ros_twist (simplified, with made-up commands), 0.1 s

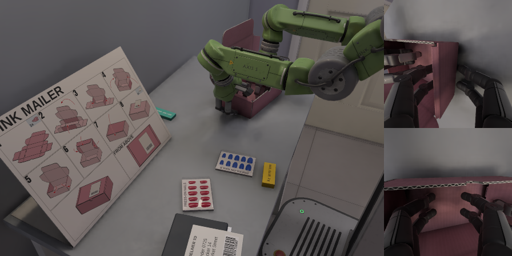R 398 -62 25, 3 24 -97, 7 97 24, 49, tips 19 -31 146, 18 33 146, -18 33 146, -18 -32 147. L 424 65 33, -3 -53 -85, 8 85 -53, 41, tips 19 27 145, 18 -31 146, -18 -31 146, -18 25 145. Base. Camera 32 894 612, 45 -66 -60, -83 -56 0

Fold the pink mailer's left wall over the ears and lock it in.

right_twist: {linear: {x: 0.000, y: 0.000, z: 0.000}, angular: {x: 0.00, y: 0.00, z: 0.00}}
right_gripper: {position: 0.057}
right_thumb: {thumb_x: 0.000, thumb_y: 0.000, thumb_z: 0.000}
right_index: {index_x: 0.000, index_y: 0.000, index_z: 0.000}
right_middle: {middle_x: 0.000, middle_y: 0.000, middle_z: 0.000}
right_ring: {ring_x: 0.000, ring_y: 0.000, ring_z: 0.000}
left_twist: {linear: {x: 0.003, y: 0.001, z: 0.017}, angular: {x: 0.36, y: -0.10, z: 0.00}}
left_gripper: {position: 0.049}
left_thumb: {thumb_x: 0.000, thumb_y: -0.021, thumb_z: -0.002}
left_index: {index_x: 0.000, index_y: -0.011, index_z: 0.008}
left_middle: {middle_x: 0.000, middle_y: 0.000, middle_z: 0.000}
left_ring: {ring_x: 0.000, ring_y: -0.011, ring_z: -0.003}
cmd_vel: {linear: {x: 0.000, y: 0.000}, angular: {z: 0.00}}
